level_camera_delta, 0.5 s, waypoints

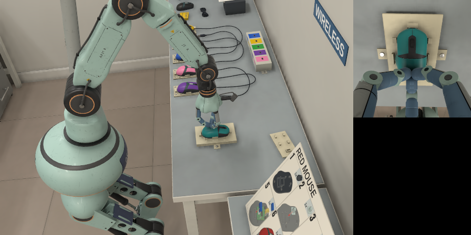R 9 1022 1131, 0 100 0, -46 0 -89, 1, tips 0 -10 144, 7 4 142, -7 3 142. Camera 1083, -7 65 76, 99 11 0

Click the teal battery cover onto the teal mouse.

R500520500500501500518t500492504i508506505m493504504
